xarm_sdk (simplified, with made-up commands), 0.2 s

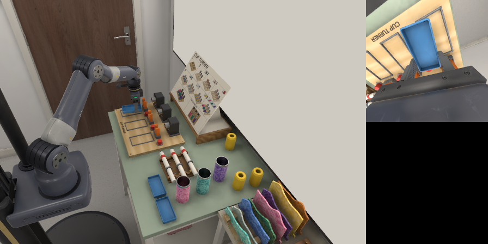R 484 404 79, 0 -1 -100, 15 99 -1, 57. Base. Camera 260 -776 977, 31 70 -65, 93 -37 5
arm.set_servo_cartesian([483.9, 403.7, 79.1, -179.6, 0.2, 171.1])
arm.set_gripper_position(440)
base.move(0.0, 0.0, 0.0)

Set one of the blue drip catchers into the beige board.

arm.set_servo_cartesian([486.4, 436.6, 72.0, -179.6, 0.2, 177.6])
arm.set_gripper_position(366)
